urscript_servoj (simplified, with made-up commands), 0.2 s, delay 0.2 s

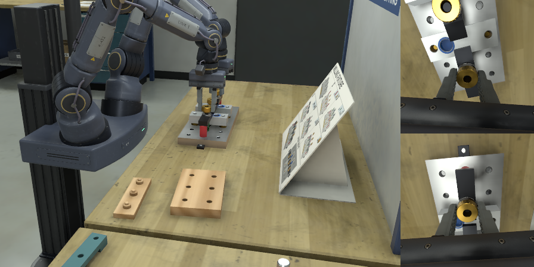R joints -31 36 2 94 -20 63 130, 433 -10 107, 0 0 -100, -100 -6 0, 32. L joints -24 20 -17 106 -17 58 -89, 423 187 107, 0 0 -100, -96 29 0, 32. Torso joints 449. Base. Camera 741 -1312 559, -23 90 -38, 97 25 1
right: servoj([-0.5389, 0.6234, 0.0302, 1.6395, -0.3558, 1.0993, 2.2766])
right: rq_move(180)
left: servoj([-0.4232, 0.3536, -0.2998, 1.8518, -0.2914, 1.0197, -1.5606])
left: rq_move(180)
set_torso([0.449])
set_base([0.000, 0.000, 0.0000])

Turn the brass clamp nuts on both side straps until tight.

right: servoj([-0.6637, 0.6298, -0.1421, 1.6362, -0.2453, 1.0778, 2.8915])
right: rq_move(145)
left: servoj([-0.3065, 0.3450, -0.1562, 1.8538, -0.3474, 1.0298, -2.2161])
left: rq_move(145)
set_base([0.000, 0.000, 0.0004])
